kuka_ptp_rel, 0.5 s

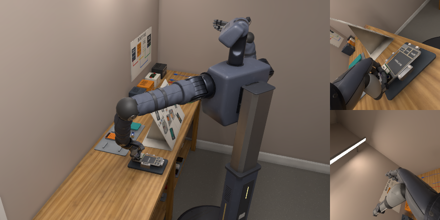R joints 35 34 18 130 48 -68 97, 526 -296 633, 63 77 11, 77 -64 5, 96, tips 15 -12 123, 21 106 124, 4 106 125, -13 107 122, -28 104 102. L joints 48 92 -106 104 -23 22 61, 277 404 44, 3 -2 -100, -48 88 -3, 0, tips 17 -42 106, 19 -51 107, 7 -45 64, -10 -42 57, -22 -41 52. Torso joints 828. Base. Camera -921 1058 1135, 71 -49 -50, -55 -83 4

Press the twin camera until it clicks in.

R: PTP_REL {A1 0.53, A2 -0.15, A3 -0.87, A4 -0.39, A5 -0.62, A6 0.05, A7 0.11}
L: PTP_REL {A1 -1.06, A2 -3.02, A3 -1.08, A4 -3.56, A5 6.66, A6 0.12, A7 -6.52}
L: SET_thumb({thumb_x 1.0, thumb_y -3.3, thumb_z -4.1})
L: SET_index({index_x 1.1, index_y 2.9, index_z -3.2})
L: SET_middle({middle_x 0.0, middle_y 0.1, middle_z -1.0})
L: SET_little({little_x -0.4, little_y 0.0, little_z -1.0})
SET_torso({t1 -0.9})
